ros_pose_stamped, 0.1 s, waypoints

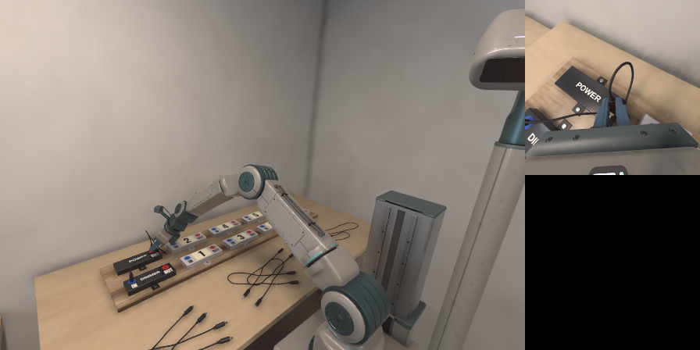R 252 -729 61, 42 -49 -76, -75 -66 1, 11. Base. Camera 504 187 646, -63 -72 -30, -76 65 4
pose: {position: {x: 0.2524, y: -0.7292, z: 0.0611}, orientation: {x: 0.856, y: -0.383, z: 0.314, w: 0.148}}
gripper: {position: 0.0107}
base: {forward: 0.0000, left: 0.0000, turn_left: 0.000}

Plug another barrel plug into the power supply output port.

pose: {position: {x: 0.2531, y: -0.7295, z: 0.0461}, orientation: {x: 0.859, y: -0.385, z: 0.306, w: 0.143}}
gripper: {position: 0.0000}
base: {forward: 0.0002, left: 0.0000, turn_left: 0.000}
